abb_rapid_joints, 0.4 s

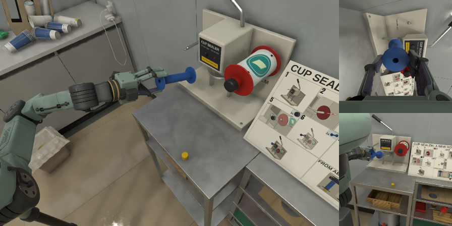R joints -86 79 70 141 -43 -65 40, 736 91 1013, 94 -4 -33, 32 -9 94, 61. Torso joints 596. Base. Camera 509 -387 1446, 30 59 -75, 81 -58 -13
MoveAbsJ [-86.4,78.9,69.8,141.2,-43.4,-64.9,40.2], vmax, fine, tool0;
g_MoveTo 61.4;
Set_torso [596.4];
Set_base [0.0,0.0,0.0];

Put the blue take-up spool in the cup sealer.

MoveAbsJ [-93.1,65.1,76.3,138.5,-23.9,-50.7,41.7], vmax, fine, tool0;
g_MoveTo 49.9;
